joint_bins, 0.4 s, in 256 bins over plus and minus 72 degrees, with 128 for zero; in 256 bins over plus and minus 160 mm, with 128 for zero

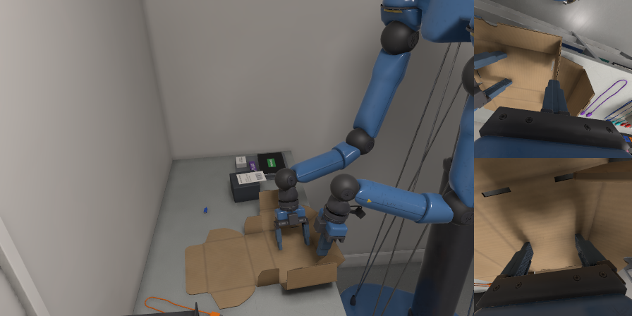R joints -22 14 74 21 -82 -74, 478 36 19, -3 38 -93, -100 -8 0, 84. L joints -9 -8 118 -3 -96 12, 422 174 107, 24 2 -97, -7 100 0, 0. Torso joints 810. Base. Camera 678 952 885, -3 -87 -49, -99 8 -8

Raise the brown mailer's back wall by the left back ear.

128 128 129 128 128 128 228 133 146 109 129 137 125 0 128 128 128 128
